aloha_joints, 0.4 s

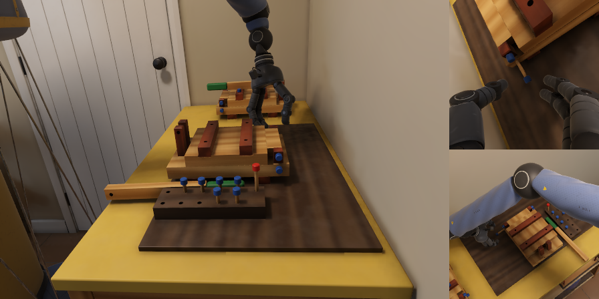R joints 84 0 -129 55 -76 2 20, 886 -111 85, 0 -45 -90, -64 69 -35, 66, tips 0 -43 177, 15 47 178, -15 43 178. Torso joints 923. Base. Camera 605 -980 394, 12 91 -40, 98 -17 -8
[1.464, -0.002, -2.254, 0.965, -1.334, 0.037, 0.342, 0.44, 0.000, -0.043, 0.177, 0.015, 0.047, 0.178, -0.015, 0.043, 0.178, 0.923, 0.000, 0.000, 0.000]

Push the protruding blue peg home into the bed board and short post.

[1.525, 0.064, -2.239, 1.116, -1.269, 0.003, 0.237, 0.93, 0.000, -0.087, 0.177, 0.015, 0.085, 0.178, -0.015, 0.080, 0.179, 0.923, 0.000, 0.000, 0.000]
